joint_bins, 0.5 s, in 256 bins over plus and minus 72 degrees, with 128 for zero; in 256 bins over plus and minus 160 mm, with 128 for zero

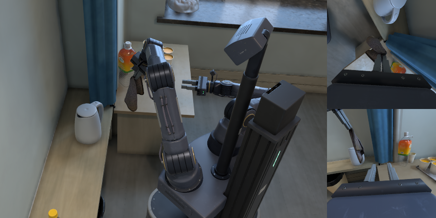R joints 103 78 79 125 0 12 73, 446 -269 214, 81 59 -8, 59 -81 0, 33. L joints -37 34 -3 82 146 -59 146, 534 -1 345, 41 2 -91, 90 14 40, 3. Torso joints 170. Camera -473 954 1403, 48 -56 -67, -71 -70 9

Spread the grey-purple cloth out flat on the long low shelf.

120 177 115 143 112 109 103 70 127 118 126 131 129 127 138 1 128
